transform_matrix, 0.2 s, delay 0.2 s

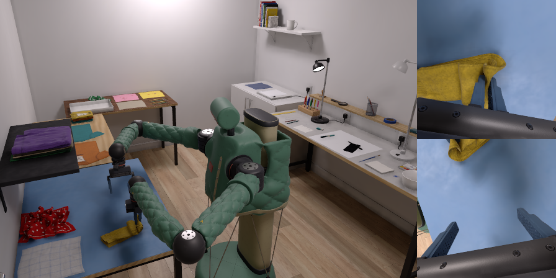R 631 -155 105, 2 31 -95, 100 -9 -1, 110. L 605 61 35, 7 -1 -100, -99 12 -7, 8. Base. Camera 838 1439 1065, -38 -84 -40, -91 41 0
right matrix: 0.086 0.996 0.017 0.631 0.947 -0.087 0.309 -0.155 0.309 -0.011 -0.951 0.105; gripper: 0.110
left matrix: -0.119 -0.991 0.066 0.605 -0.993 0.118 -0.011 0.061 0.003 -0.067 -0.998 0.035; gripper: 0.008
base: 0.000 0.000 0.000

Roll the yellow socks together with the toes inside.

right matrix: 0.086 0.996 0.017 0.630 0.947 -0.087 0.309 -0.155 0.309 -0.010 -0.951 0.106
left matrix: -0.058 -0.992 -0.111 0.614 -0.998 0.058 -0.002 0.061 0.008 0.111 -0.994 0.058
